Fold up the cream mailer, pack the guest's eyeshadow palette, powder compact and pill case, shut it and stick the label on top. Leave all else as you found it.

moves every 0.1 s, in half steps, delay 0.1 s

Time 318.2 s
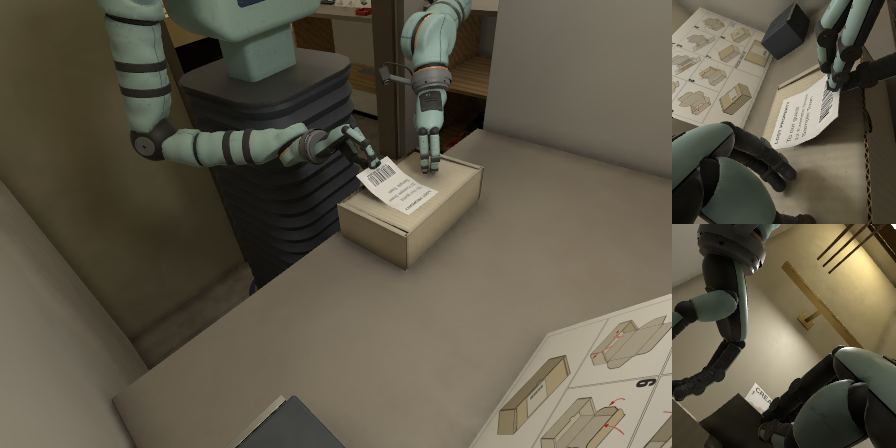C539 R506585391562544435530410469000t513531603i518537604m506539603e398582436 L529591398500600494507506600030t512482604i517439605m504439605e558544492

R508474492517500518500e510502499
R510476489517500518500e514502484
R511478489517500516500i497483490m498493496 L500512500
R510480489516500514500 Lt503502501
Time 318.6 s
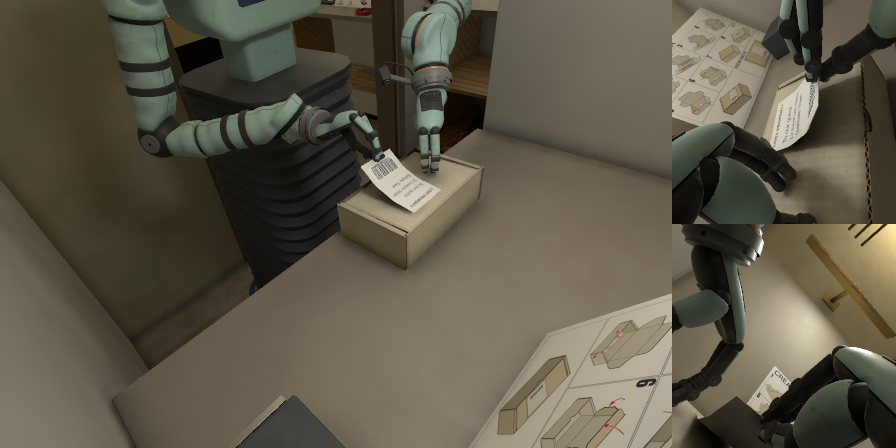C539 R508580389555560442542420457000t513531603i518537604m506539603e402582434 L529591398500600494507506600029t512481604i517439605m504439605e558544492

R510480489514500513500
R510480489511500511500
R508478492508500508500
R508478492506500507500
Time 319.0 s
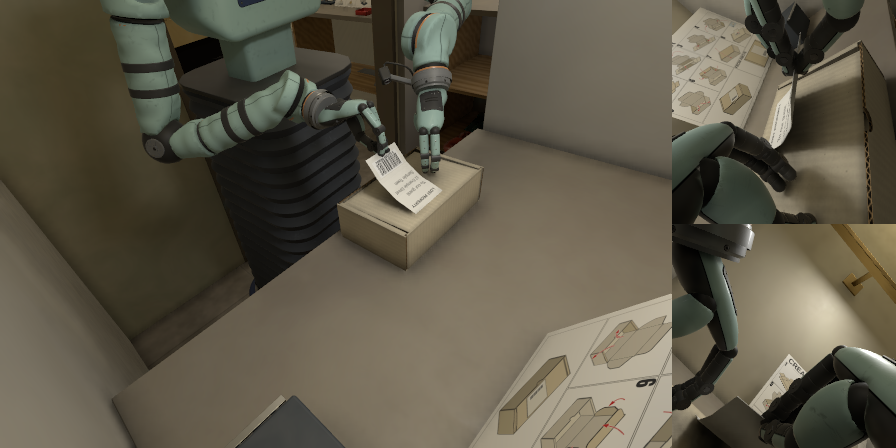C539 R510576387550570449549429450000t513531603i518537604m505539604e406582428 L529591398500600494507506600029t513481605i517439605m504439605e558544492

R508478492506500507500 Lt503503501
R506478492e518502489
R505476495500500500500
R503476497497500497500
